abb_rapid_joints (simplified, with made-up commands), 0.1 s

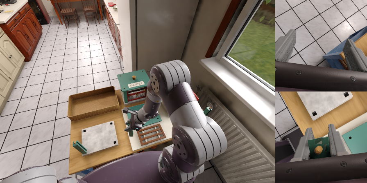R joints -4 5 49 118 103 30 13, 333 -57 997, 18 51 -84, 94 -34 0, 29. L joints 103 -7 54 135 125 44 -3, 132 437 1031, 47 49 -73, 72 -69 0, 94. Torso joints 804. Base. Camera 15 -22 1677, 63 -19 -75, -29 -96 0
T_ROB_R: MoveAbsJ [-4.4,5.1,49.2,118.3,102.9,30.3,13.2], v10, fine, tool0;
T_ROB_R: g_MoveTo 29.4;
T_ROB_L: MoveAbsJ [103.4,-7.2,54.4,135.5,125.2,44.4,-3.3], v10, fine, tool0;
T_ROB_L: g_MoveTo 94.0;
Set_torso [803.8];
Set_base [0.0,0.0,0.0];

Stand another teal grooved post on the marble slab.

T_ROB_R: MoveAbsJ [-14.6,9.9,45.7,114.6,100.2,30.0,17.8], v500, fine, tool0;
T_ROB_R: g_MoveTo 10.0;
T_ROB_L: MoveAbsJ [103.4,-7.1,54.3,135.4,125.1,44.4,-3.3], v10, fine, tool0;
Set_base [0.0,0.2,0.0];
